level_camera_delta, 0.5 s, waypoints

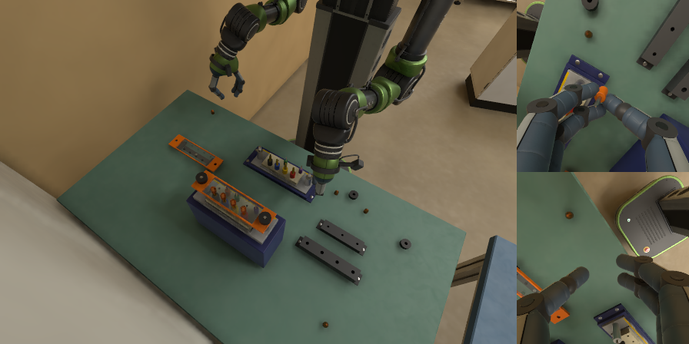R -114 636 716, 0 100 0, 90 0 43, 30, tips 0 -24 146, 12 23 147, -12 23 147. L 153 633 358, 7 99 11, -18 12 -98, 0, tips 0 8 145, 12 -13 148, -12 -3 144. Base. Camera 763, -1 85 53, 100 2 0

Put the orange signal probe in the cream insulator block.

R500500500500500500501t500499500i500500500m500501500 L403504626501521501500t500492497i500512495m500500500 B500500500
